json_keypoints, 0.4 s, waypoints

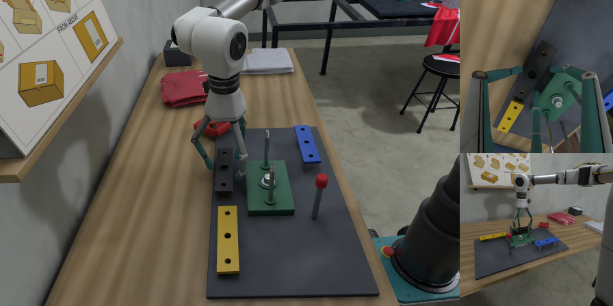R 602 -63 57, 0 0 -100, -100 10 0, 69, tips 0 -41 199, 36 20 199, -35 21 199. Camera 625 473 542, -4 -77 -64, -100 8 -4
{"arm": {"points": [602.4, -63.5, 176.7, 646.8, -67.3, 56.6, 557.8, -58.6, 56.7], "thumb": [0.0, -41.4, 199.3], "index": [35.7, 20.5, 199.4], "middle": [-35.3, 20.5, 199.3]}}

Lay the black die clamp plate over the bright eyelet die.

{"arm": {"points": [602.2, -63.3, 166.8, 647.1, -66.8, 46.8, 557.7, -59.0, 46.7], "index": [35.9, 20.7, 198.9], "middle": [-35.5, 20.7, 198.8]}}
